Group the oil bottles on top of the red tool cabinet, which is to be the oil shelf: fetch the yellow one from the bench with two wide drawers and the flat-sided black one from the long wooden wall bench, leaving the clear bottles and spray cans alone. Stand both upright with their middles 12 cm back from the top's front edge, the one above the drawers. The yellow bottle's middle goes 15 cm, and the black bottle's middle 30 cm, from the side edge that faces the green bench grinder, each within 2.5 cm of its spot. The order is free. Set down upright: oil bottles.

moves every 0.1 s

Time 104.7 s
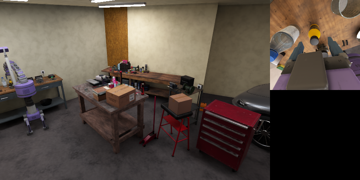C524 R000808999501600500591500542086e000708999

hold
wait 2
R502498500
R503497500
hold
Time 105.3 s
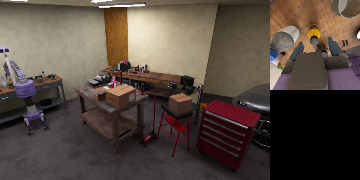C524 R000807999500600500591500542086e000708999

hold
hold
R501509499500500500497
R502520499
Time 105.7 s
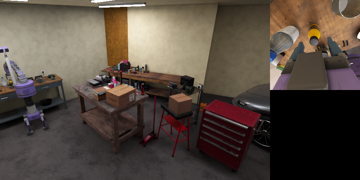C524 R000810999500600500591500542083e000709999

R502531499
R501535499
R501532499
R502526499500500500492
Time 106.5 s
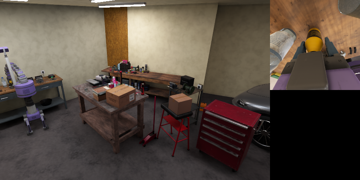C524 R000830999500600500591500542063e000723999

hold
R501498500500500500492
hold
R501498499500500500492
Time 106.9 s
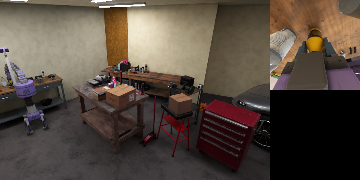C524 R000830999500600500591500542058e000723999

R502498499
hold
R501496500
R501486500
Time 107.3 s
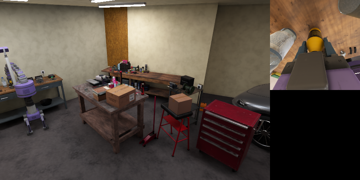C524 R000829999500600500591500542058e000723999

R502473500
R502460500
R502452500
R504449500
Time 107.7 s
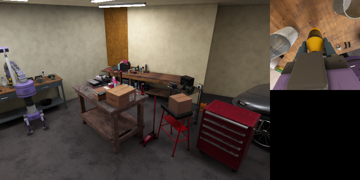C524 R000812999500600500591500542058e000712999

R509449499
R522459498500498500500
R537471498500497500500
R547483498500496500500
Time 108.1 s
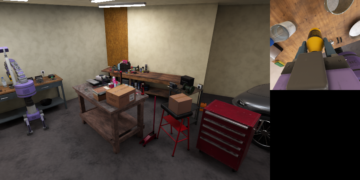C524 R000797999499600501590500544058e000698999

R551492497499495499500
R551497497500495499500
R552498497500495499500
R553498496500495500500
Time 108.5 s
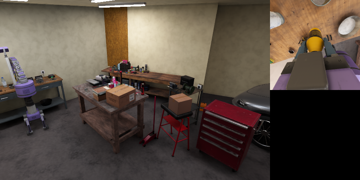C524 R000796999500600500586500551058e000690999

R553497497500495500500
R551497497500495500500
R550497497499495499500
R542497498500496499500
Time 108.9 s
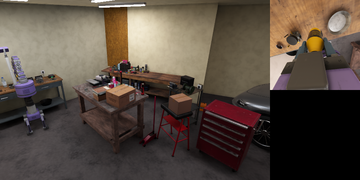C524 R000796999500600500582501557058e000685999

R532498499500497500500
R519498499
hold
hold
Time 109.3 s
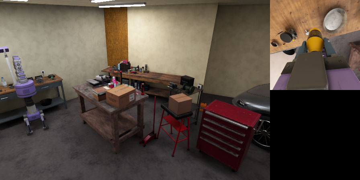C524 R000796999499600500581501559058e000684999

hold
hold
hold
hold
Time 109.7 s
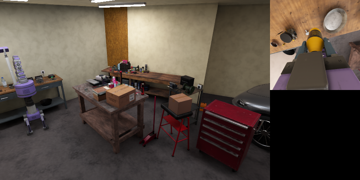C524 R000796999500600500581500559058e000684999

B497499499
B494497499
B490496498
B488495497
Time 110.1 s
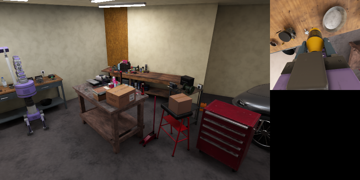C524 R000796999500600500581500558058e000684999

B484493497
B481492496
B478491495
B475490495
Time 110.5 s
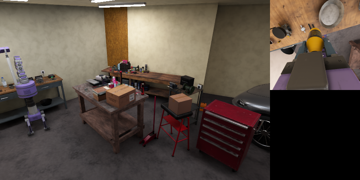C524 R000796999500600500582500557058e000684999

B472489494
B469487493
B466486493
B463485493
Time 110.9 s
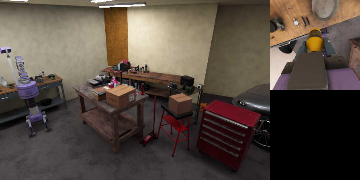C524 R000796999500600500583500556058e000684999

B461484492
B458483491
B456482490
B453481490
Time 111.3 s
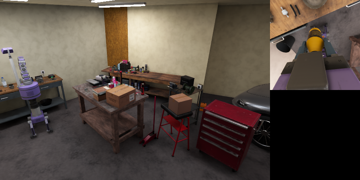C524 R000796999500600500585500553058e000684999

B451480489
B448479489
B446478489
B443477488
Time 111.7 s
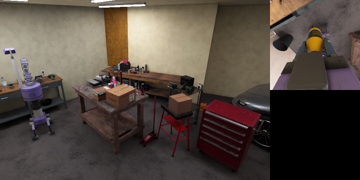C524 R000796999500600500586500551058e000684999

B442476487
B440476487
B439475487
B437475487
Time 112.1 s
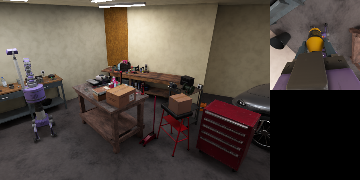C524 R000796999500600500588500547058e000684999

B435474486
B433474486
B432473486
B431472485
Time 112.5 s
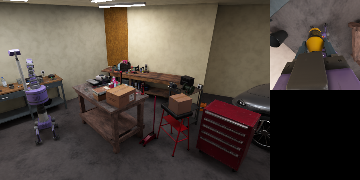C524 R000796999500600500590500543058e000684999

B431472485
B430472485
B429472485
B429471485
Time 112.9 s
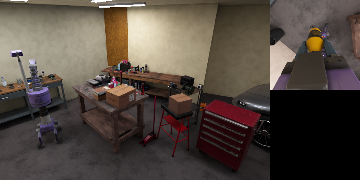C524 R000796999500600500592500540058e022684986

B429471485
B428471485
B427471484
B427471484
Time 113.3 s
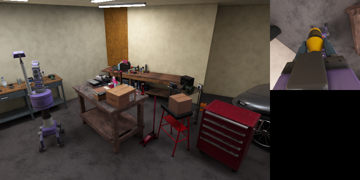C524 R031796990500600500594500535058e048684964

B428471485
B429472485
B429472485
B430472485
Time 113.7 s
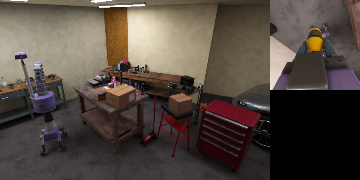C524 R058796967500600500595500531058e074684940

B431472485
B431472485
B432472486
B433473486
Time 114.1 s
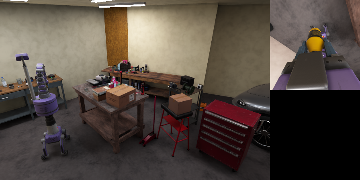C524 R082796944499600500596500526058e097684917

B435474486
B436475486
B438475487
B440476487
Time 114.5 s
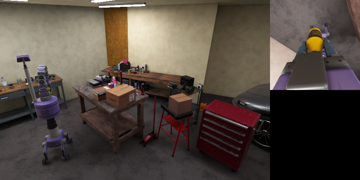C524 R104796922499600500597501522058e118684894

B442476488
B443477488
B445478488
B447479489
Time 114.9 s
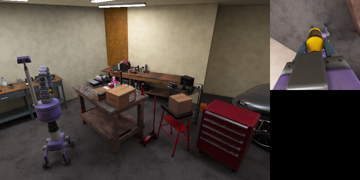C524 R123796902499600500598501519058e136684873

B450479489
B452480490
B455482490
B457483491
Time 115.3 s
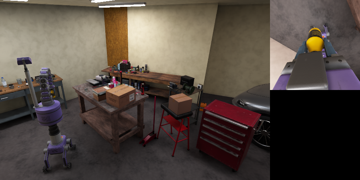C524 R138796885499600500599501516058e150684854

B460484491
B462485492
B465486493
B468487494
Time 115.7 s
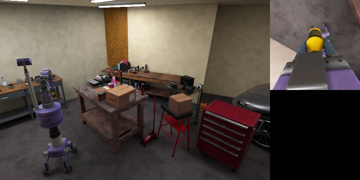C524 R149796870499600500599501514058e161684839

B472488494
B474489494
B477490495
B480492496
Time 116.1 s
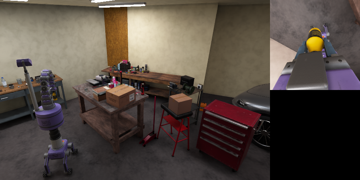C524 R156796862499600500599501512058e168684829

B484493496
B487494497
B490496498
B493497499
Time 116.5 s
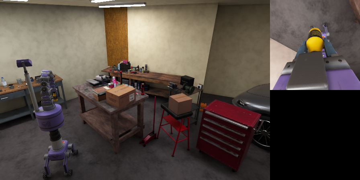C524 R160796856499600500599501511058e172684823

B496499499
B498499499
B498498499
B497495499
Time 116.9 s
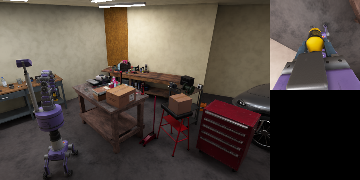C524 R161796855500600500599500511058e173684822

B496491499
R503498499500500500500 B494488498
B492485497
B491482496
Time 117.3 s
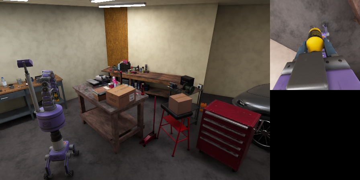C524 R167796853500600500599500510058e179684820

B490479495
B488477494
B486474494
B484471494
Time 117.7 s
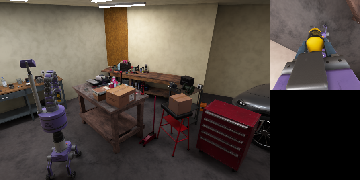C524 R180796849500600500600500509058e191684817

B483468493
B481466492
B480463492
B479460492
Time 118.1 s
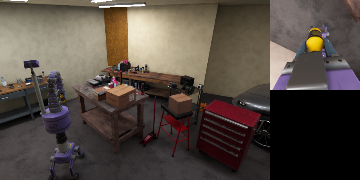C524 R198796843500600500600500506058e208684810

B478458491
B476456490
B475453489
B473451489
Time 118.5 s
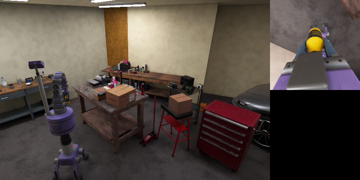C524 R222796834500600500600500503058e229684801

B472449489
B472447489
B471445488
B469444487
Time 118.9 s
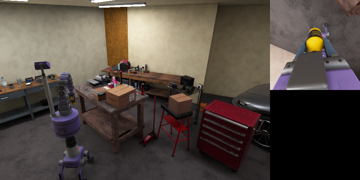C524 R249796823500600500600500500058e255684790

B468442487
B468440487
B467439487
B466437486
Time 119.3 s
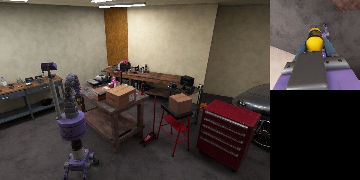C524 R279796809500600500600500496058e283684776

B465436486
B465435485
B464435485
B464434485
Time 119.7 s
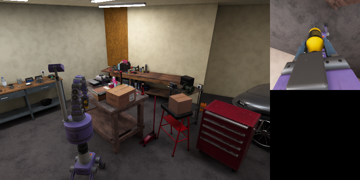C524 R311796792500600500600500491058e313684759

B463433485
B463432485
B463432485
B463432485
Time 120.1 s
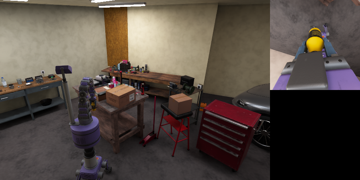C524 R343796773500600500599500487058e344684741

B463431485
B463431485
B463432485
B463432485
